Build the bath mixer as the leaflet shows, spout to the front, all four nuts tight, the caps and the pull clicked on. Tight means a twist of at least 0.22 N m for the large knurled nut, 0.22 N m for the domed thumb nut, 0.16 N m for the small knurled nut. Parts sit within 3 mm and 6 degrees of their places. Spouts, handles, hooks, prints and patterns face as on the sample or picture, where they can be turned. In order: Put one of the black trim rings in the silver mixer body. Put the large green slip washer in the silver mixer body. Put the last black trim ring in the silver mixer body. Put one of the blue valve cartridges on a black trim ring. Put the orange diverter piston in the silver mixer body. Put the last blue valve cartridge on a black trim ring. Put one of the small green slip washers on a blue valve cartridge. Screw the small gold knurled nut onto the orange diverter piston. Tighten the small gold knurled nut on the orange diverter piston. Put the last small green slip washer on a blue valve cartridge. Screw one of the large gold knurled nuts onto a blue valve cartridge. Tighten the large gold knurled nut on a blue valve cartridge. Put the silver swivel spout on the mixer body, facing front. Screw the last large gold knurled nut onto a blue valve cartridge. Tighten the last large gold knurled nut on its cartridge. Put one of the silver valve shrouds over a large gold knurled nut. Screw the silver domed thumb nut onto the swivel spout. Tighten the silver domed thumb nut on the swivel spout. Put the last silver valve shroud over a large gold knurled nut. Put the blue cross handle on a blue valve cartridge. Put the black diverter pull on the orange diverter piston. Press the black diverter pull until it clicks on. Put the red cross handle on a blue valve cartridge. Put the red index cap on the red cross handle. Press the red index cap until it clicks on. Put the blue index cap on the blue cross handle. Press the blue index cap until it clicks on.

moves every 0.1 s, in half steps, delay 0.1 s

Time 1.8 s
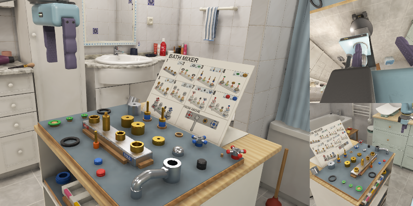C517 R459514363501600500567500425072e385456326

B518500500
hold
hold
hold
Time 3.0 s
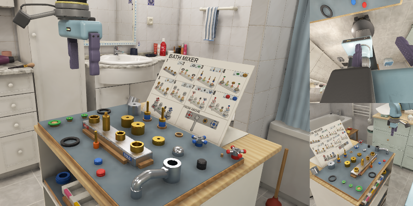C517 R462521381500600500569499428072e395456334

R486546594500494500500
R488546591502494499500
R486546592502492499500
R488546593500492500500
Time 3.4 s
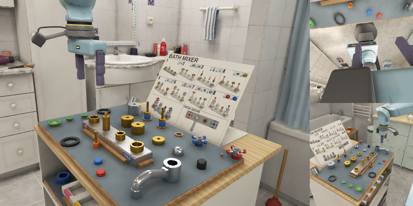C517 R460532401500600500573500432072e405458342

R488544593500494500500
R486546594500494500500
R486546592500492500500
R488546593502492499500
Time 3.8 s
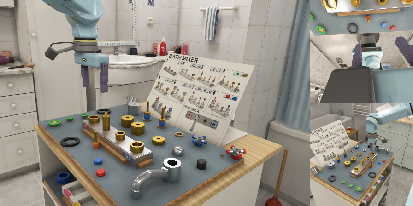C517 R457541422500600499577500436072e415462355

R488548593502492499500
R488546591500494500500
R488546593500494500500
R486546594502492499500
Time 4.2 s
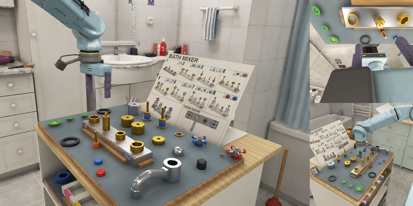C517 R454552442500600499580500440072e423470370

R486548594502492499500
R488546591500494500500
R488546591500494500500
R488546593502492499500
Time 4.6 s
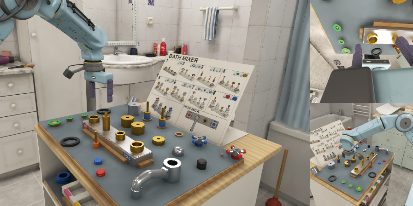C517 R451562463500600499583500445072e427483387

R488546593502492499500
R488546591500492500500
R488542585500494500500
R491538576502494499500
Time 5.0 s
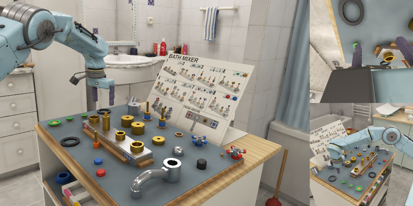C517 R449572483500600499587500450072e427500404

R493530561
R493524548500496500500
R495516533
R497510520
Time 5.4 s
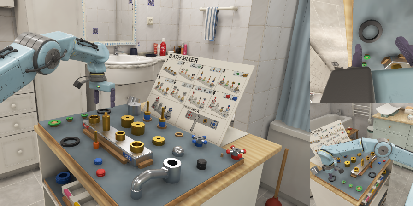C517 R447578495500600499588500453072e425517416

R500502506
hold
hold
hold
hold
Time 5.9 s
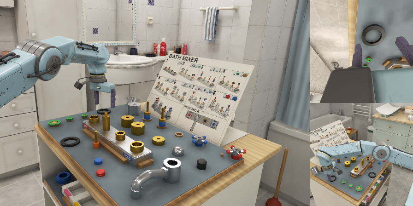C517 R447579497500600500588500453072e424522419

R501506502
R499512502502500501500
R499516502
R502516499
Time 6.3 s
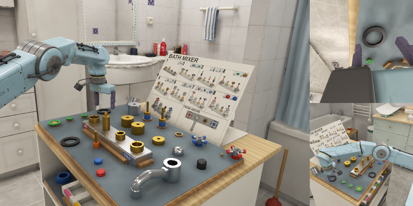C517 R447581497499600501588501453072e424522419

R500524500
R502524499
R501518498500498500500
R501510498500498500460
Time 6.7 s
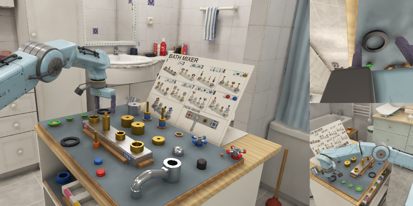C517 R447586497500600501588501453072e425523419

R502504499500500500460
R500502500500502500460
R500500500500502500460
R500498500500500500490
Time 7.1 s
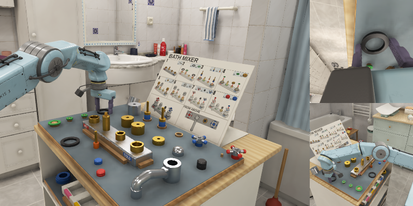C517 R447587497499600501588501453057e425523419

R500500500500500500490
R500500500500500500490
hold
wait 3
R501490496
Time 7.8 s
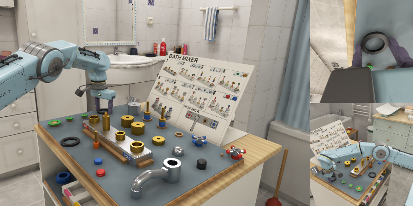C517 R447586497499600501588501453057e425523419

R500480487
R500470465
R501466441
R503460420
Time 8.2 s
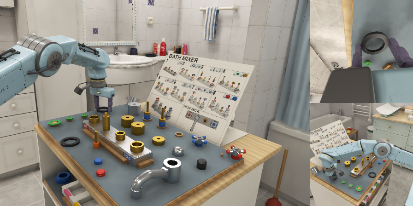C517 R447583493499600501588501453057e426517415

R501464412
R501464406e511410424
R503464405e507420425
R502470410e500432431
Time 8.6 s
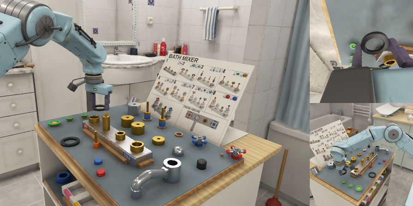C517 R448575474500600501588501453057e428495400

R500476416e496442437
R501488433e496458451
R501496448e497472463
R502504466e500484479
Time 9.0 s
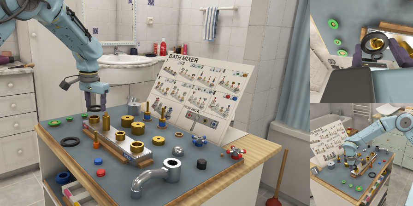C517 R448569455500600501588501453057e428481384

R501510481e502494491
R500510494
hold
hold
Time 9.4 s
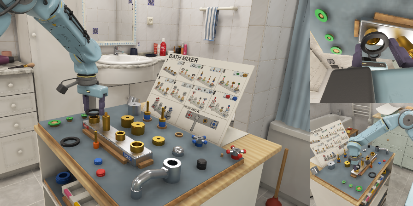C517 R448571451499600501588501453057e428480383

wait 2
R499504502
R499508502
R499514502
R500520500
